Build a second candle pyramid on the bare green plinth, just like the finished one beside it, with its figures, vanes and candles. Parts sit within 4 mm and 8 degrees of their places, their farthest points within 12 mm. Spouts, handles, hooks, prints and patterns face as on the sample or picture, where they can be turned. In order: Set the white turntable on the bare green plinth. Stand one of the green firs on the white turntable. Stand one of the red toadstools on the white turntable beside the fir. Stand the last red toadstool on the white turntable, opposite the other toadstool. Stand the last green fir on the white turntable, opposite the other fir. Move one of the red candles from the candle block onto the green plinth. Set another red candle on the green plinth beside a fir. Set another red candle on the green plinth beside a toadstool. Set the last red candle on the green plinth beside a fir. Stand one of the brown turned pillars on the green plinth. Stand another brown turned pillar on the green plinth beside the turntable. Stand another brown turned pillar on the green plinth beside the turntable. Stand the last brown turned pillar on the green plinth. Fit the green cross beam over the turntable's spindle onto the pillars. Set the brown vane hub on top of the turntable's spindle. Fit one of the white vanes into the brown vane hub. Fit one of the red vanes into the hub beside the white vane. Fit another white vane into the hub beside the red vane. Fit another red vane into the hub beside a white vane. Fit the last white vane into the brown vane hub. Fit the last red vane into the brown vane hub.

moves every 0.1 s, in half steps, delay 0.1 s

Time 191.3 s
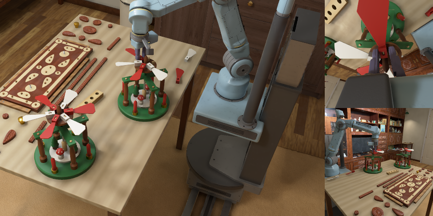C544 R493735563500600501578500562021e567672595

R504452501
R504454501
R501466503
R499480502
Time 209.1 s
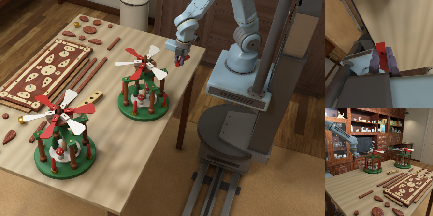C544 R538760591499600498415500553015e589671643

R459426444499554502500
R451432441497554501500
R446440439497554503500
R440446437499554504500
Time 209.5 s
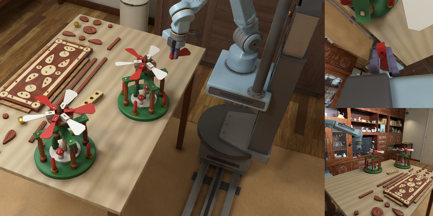C544 R529743579496600498444500583015e586674637

R438454438499548502500
R437464440499540502500
R443478447499528502500
R449490453499516502500
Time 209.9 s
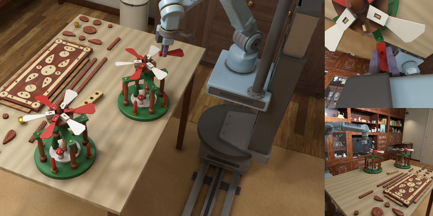C544 R516732565494600499477500597015e576683624

R464506470499508502500
R482514485
R493510495
R496506499
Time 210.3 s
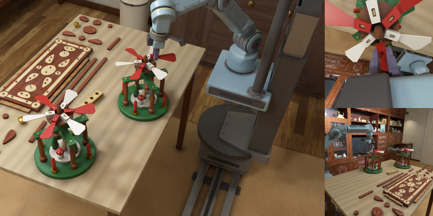C544 R509731558493600499485500599015e570692615

hold
hold
hold
R500504500
R500508500
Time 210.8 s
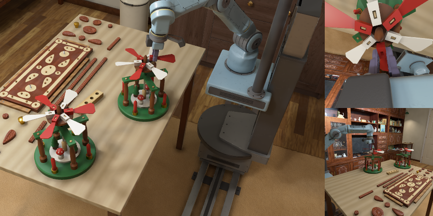C544 R508732558493600499485500599015e570692615

R502510501
R502512501
R502512501502500501500
R500512500
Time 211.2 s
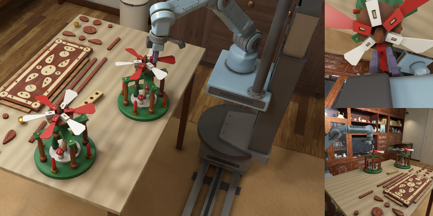C544 R508734558492600499485500599015e570692616

R501512498
R500514500
R500514500
R500518500
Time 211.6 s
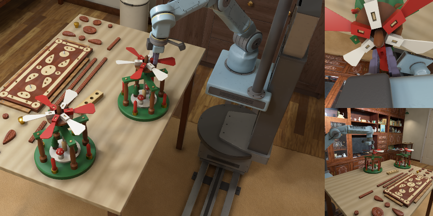C544 R509736558492600500485499599015e570691616

R501518498
R501518498
R498516499
hold
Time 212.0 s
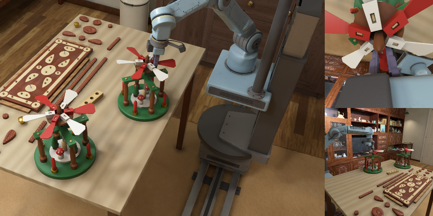C544 R509738558492600500485499599015e570691616

R498510499
hold
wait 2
R498504499
R500500500500498496500
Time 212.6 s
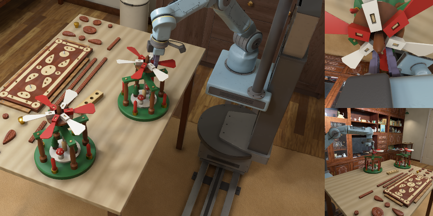C544 R509738558492600500485499599015e570691616

R498496499500498489500
R496494499502500484500
R496496499502500488500
R501498498501500498500
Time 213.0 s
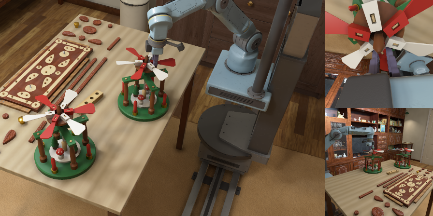C544 R509738558499600500485500599015e567694614

hold
R500500500500500500510
R500500500500500500506
hold
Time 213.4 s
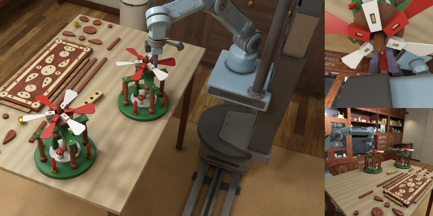C544 R509737558500600501484499599016e567695614

hold
hold
hold
R499488497
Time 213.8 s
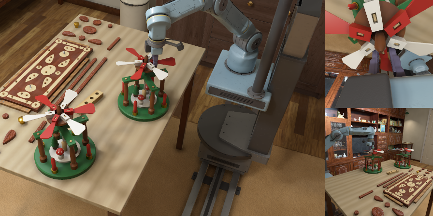C544 R509737558500600501485499599021e567695614

R501476496
R504464500
R510452508500500500540
R527444521500500500540
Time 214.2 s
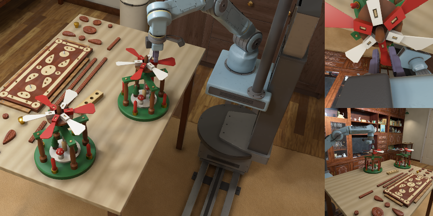C544 R509731558500600501485499599021e567696613

R544442536500500500540
R557446549500500500540
R561450553500500500528
R555458546
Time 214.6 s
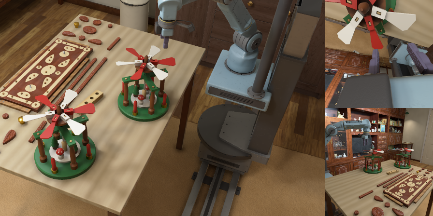C544 R519719566500600500485500599065e575686620

R544466538
R528478523
R515486512
R507492505
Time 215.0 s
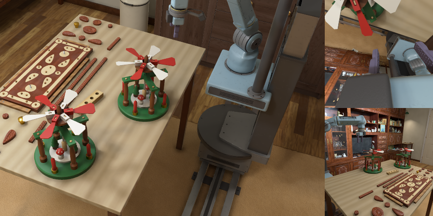C544 R528713573500600500485500599072e585677628

R501498503
hold
hold
hold
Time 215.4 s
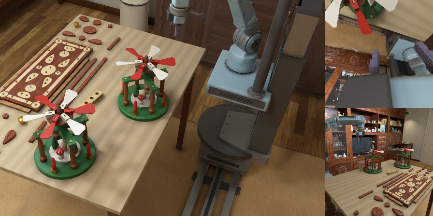C544 R528712573500600501485499599072e586676629

hold
hold
hold
hold
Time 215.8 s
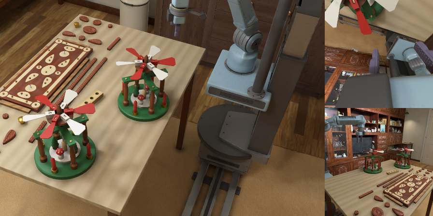C544 R528712573500600501485499599072e586676629

hold
hold
hold
hold
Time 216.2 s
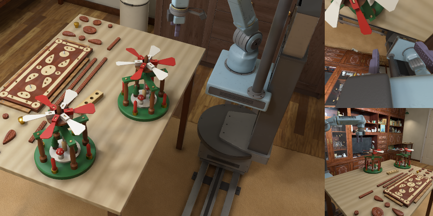C544 R528712573500600501485499599072e586676629

done
